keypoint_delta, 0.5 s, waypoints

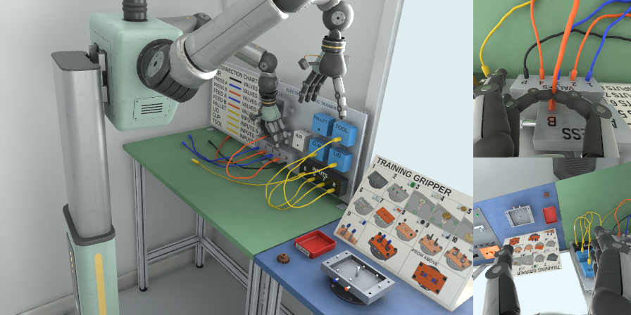R 263 370 1163, 0 100 0, -48 0 88, 126, tips 0 -75 145, 23 74 147, 0 74 147, -23 74 147. L 174 680 1669, 12 99 9, -58 -1 82, 0, tips 0 10 129, 23 -78 145, 0 -5 132, -23 -78 145. Base. Camera 1707, 3 42 91, 100 -6 0

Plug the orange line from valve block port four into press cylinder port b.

R501500501499501499499501499t500500500i500500500m500500500 L509500506500500500501500501t500484489i500501500m500526479r500500500 B500500500
